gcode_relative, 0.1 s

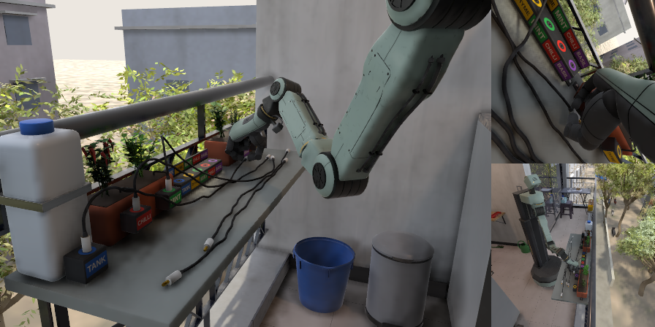R 691 -227 28, 20 -29 -94, 82 57 0, 1, tips 22 41 129, 24 69 130, 8 53 76, -13 51 67. Base. Camera -155 613 371, 68 -68 -28, -70 -71 0

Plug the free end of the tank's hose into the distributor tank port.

G91 G1 X-1.6 Y4.6 Z8.6 A2.2 B1.4 C-2.8 S0.0
M100 (middle) 0.0 1.0 0.1
